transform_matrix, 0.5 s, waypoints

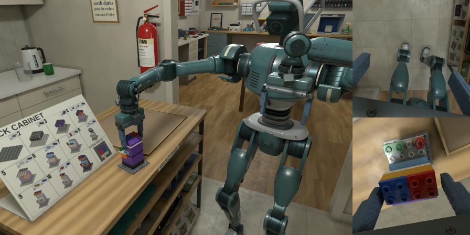R 588 -348 129, 0 0 -100, -100 -5 0, 79. L 393 140 302, 0 0 -100, 0 -100 0, 110. Base. Camera 1107 321 613, -69 -58 -43, -64 77 -1
right matrix: 0.047 -0.999 0.002 0.588 -0.999 -0.047 -0.004 -0.348 0.004 -0.001 -1.000 0.129; gripper: 0.079
left matrix: 1.000 0.001 0.001 0.393 0.001 -1.000 -0.001 0.140 0.001 0.001 -1.000 0.302; gripper: 0.110
base: 0.000 0.000 0.000

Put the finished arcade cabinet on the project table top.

right matrix: 0.047 -0.999 -0.001 0.588 -0.999 -0.047 -0.005 -0.348 0.005 0.001 -1.000 0.216
